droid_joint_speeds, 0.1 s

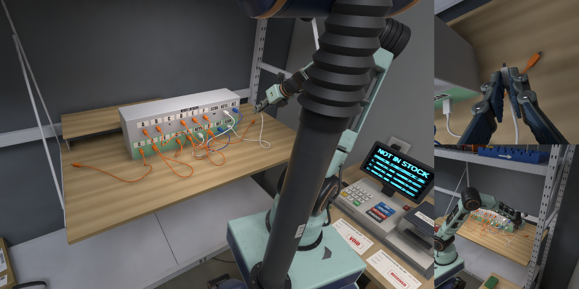R joints 65 30 42 106 32 26 -64, 605 -183 111, 64 23 -73, 17 -97 -16, 10. Torso joints 325. Camera -280 349 583, 78 -29 -56, -33 -94 4

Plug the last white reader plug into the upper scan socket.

[0.39, -0.01, -0.03, -0.20, 0.07, 0.99, 0.11, 1.00, 0.000]
